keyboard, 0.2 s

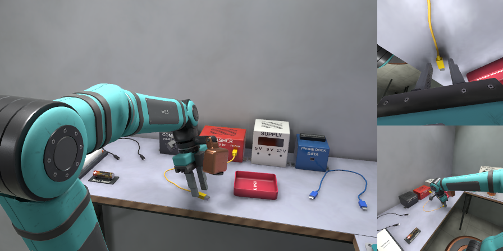R 34 517 835, 24 95 -19, 60 0 80, 36. Camera 543, 0 36 93, 100 0 0

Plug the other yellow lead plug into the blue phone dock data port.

> d1 f4 s1
